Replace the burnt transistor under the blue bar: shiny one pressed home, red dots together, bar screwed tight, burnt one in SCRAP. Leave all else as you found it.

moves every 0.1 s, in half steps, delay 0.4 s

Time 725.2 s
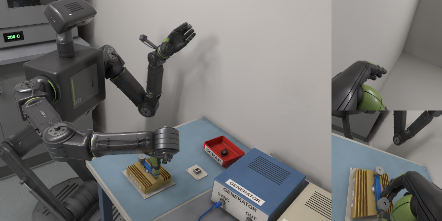C530 R500667442501600501488499599021t515528625i524565626m506564625r491540566l479539560e433630426 L510586531503467406433570473096t515512623i521394624m504394625r487393622l472396602e486694586

R498496501500510500500t502523492i498486495m500489495r500500497l501500497
R498496501500526500500r500500497l501501497
R498498501500552500500t502524491i498485495m500488495e454500468
R498498501499578498500t503523492i498486496m499489496r499500497l500500498
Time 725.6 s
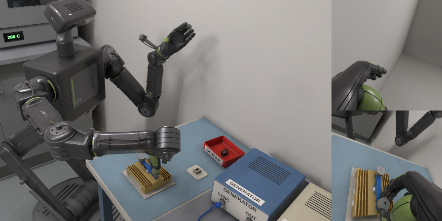C530 R500667442500600500487500599018t515530624i524563625m506563625r491540564l479539558e434630427 L510586530503467406433570474096t515512623i521394624m504394625r487393622l472396602e486694586

R497498499499598498500t503521493i498488496m499490496r499500497l500500498
R499498498500608500500t503518494i497489497m499491497l500500498e406490458
R500498500500606500500t503515495i497491497m500493497r500501497l500501498
R500498500499598498500t503513497i498492498m500494498l500501498e434472480
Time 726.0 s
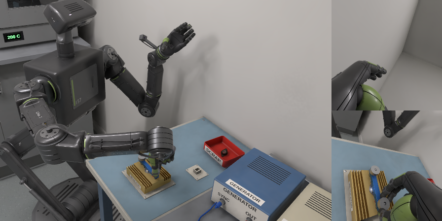C530 R500667442500600500523500597017t514531624i525562625m506563624r491540561l479540555e424630420 L510586531503467406433570474096t515512623i521394624m504394625r487393622l472396602e486694586

R500498500499592498500t502511497m500495498
R498498501501588497500t502511497r500501499l500501499
R498498501501588497500t501509498i499493498m500496499r500502499l500501499
R498498501500588500500t501508498m500497499e506462508
